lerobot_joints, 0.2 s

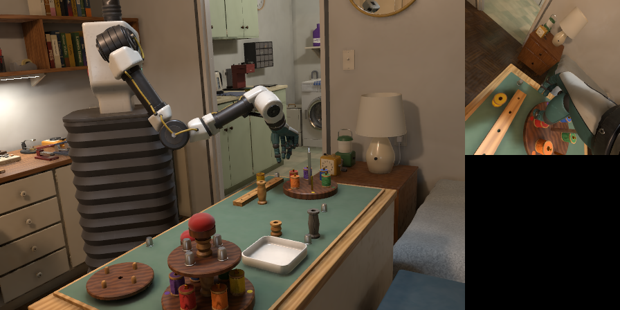R joints 23 9 92 36 -88 -44, 530 -194 111, 1 0 -100, 65 76 1, 38, tips 15 20 124, 24 73 125, 6 73 125, -10 40 66, -22 40 59. Torso joints 446. Base. Camera 169 -1583 479, 13 96 -24, 99 -15 -7
{"j1.pos": 22.9, "j2.pos": 8.7, "j3.pos": 92.0, "j4.pos": 36.2, "j5.pos": -87.7, "j6.pos": -43.6, "grip.pos": 39, "thumb_x.pos": 14.5, "thumb_y.pos": 20.3, "thumb_z.pos": 124.5, "index_x.pos": 23.8, "index_y.pos": 72.9, "index_z.pos": 125.5, "middle_x.pos": 6.4, "middle_y.pos": 73.4, "middle_z.pos": 125.0, "ring_x.pos": -9.9, "ring_y.pos": 40.0, "ring_z.pos": 66.1, "little_x.pos": -21.7, "little_y.pos": 39.6, "little_z.pos": 59.1, "t1.pos": 445.6, "forward.pos": 0.0, "left.pos": 0.0, "turn_left.pos": 0.0}

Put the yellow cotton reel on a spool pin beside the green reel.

{"j1.pos": 14.0, "j2.pos": 5.9, "j3.pos": 102.5, "j4.pos": 32.8, "j5.pos": -88.6, "j6.pos": -40.6, "grip.pos": 39, "thumb_x.pos": 14.7, "thumb_y.pos": 20.4, "thumb_z.pos": 124.5, "index_x.pos": 23.7, "index_y.pos": 72.9, "index_z.pos": 125.5, "middle_x.pos": 6.4, "middle_y.pos": 73.4, "middle_z.pos": 125.0, "ring_x.pos": -10.0, "ring_y.pos": 40.0, "ring_z.pos": 65.9, "little_x.pos": -21.2, "little_y.pos": 39.6, "little_z.pos": 58.8, "t1.pos": 445.6, "forward.pos": 0.1, "left.pos": 0.2, "turn_left.pos": 0.0}
